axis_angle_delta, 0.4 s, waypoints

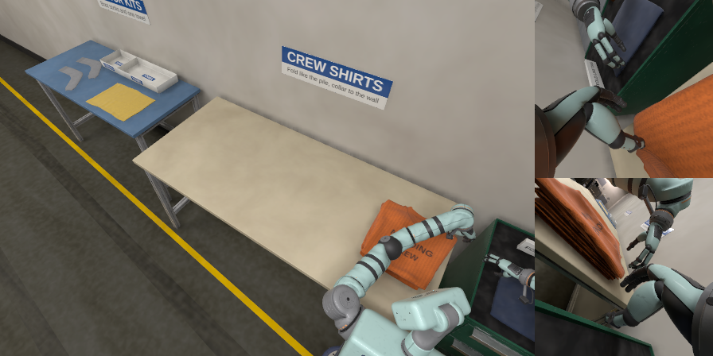R 651 -195 100, 26 30 -92, 30 88 37, 50, tips 12 8 104, 17 71 105, 3 70 105. L 691 -39 134, 25 27 -93, -26 95 20, 59, tips 13 -3 104, 18 -75 105, 3 -75 105. Base. Camera -272 210 1317, 50 39 -77, 58 -81 -3

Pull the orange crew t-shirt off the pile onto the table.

right position: 0.0 0.0 0.0; gripper: 5.0; thumb: 0.0 0.0 0.0; index: 0.0 0.0 0.0; middle: 0.0 0.0 0.0
left position: 0.7 -0.5 -1.7; rotation: 0.92 -0.36 -0.13 3.7; gripper: 4.8; thumb: 0.0 -1.0 0.0; index: 0.0 0.5 0.0; middle: 0.0 0.3 0.0
base: 0.0 0.0 0.0
